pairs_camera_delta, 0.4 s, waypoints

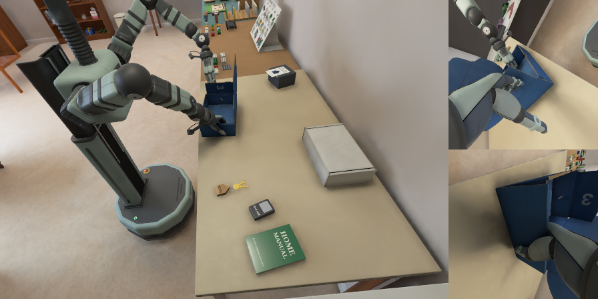R 2 -73 981, 61 68 39, 11 -57 81, 4, tips 13 39 103, 17 56 104, 4 55 104, -11 54 102. L -66 -350 1124, 27 65 71, -6 -72 69, 81, tips 12 11 103, 18 -87 105, 3 -89 105, -10 -90 103. Base. Camera 1462, -9 -69 -72

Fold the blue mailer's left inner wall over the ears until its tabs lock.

R: position x=+0 y=+1 z=+1 rotation rx=+0.0 ry=+0.3 rz=+0.4 grip=-4 thumb thumb_x=+2 thumb_y=+28 thumb_z=-18 index index_x=+0 index_y=-17 index_z=-6 middle middle_x=+0 middle_y=-7 middle_z=-2 ring ring_x=+0 ring_y=-3 ring_z=-1 | L: position x=+1 y=+1 z=-2 thumb thumb_x=+0 thumb_y=-1 thumb_z=+0 index index_x=+0 index_y=+1 index_z=+0 middle middle_x=+0 middle_y=+1 middle_z=-1 ring ring_x=+0 ring_y=+1 ring_z=+0 | base forward=+0 left=+0 turn_left=+0.0
